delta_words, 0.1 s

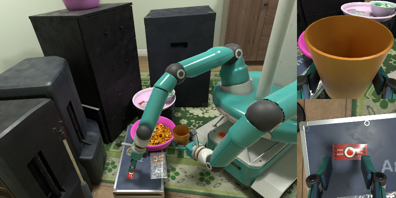R -149 764 628, -36 93 4, 11 0 99, 46. L 99 687 701, -46 25 85, 88 0 48, 70. Camera 955, -5 53 85, 100 9 0

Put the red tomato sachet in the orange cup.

R left 5 down 17 away 1 tipaway 0 L close 3
